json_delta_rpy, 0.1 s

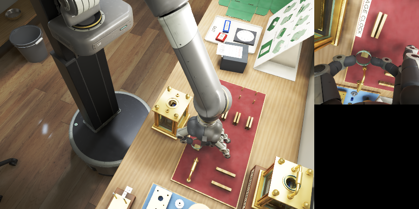R 650 -19 48, 0 0 -100, 84 54 0, 33, tips 0 -37 159, 30 104 173, 0 20 160, -30 103 172. Base. Camera 799 -410 885, -38 41 -83, 75 66 -1

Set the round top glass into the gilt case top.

{"arm": {"position": {"x": 0.0, "y": 0.0, "z": 2.9}, "grip": 0.12, "ring": {"ring_x": 0.0, "ring_y": -1.7, "ring_z": 0.8}}}
